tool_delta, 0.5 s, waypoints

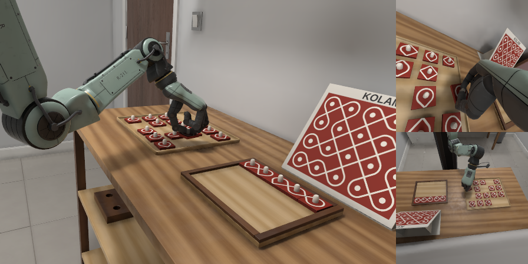R -9 298 878, 0 100 0, 100 0 1, 0, tips 22 42 129, 25 69 131, 8 53 80, -13 50 71. Base. Camera 340, 2 31 95, 100 -7 0

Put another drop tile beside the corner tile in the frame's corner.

R458531471500500461499t501505498i500495498m500501497r500501497 B500500500
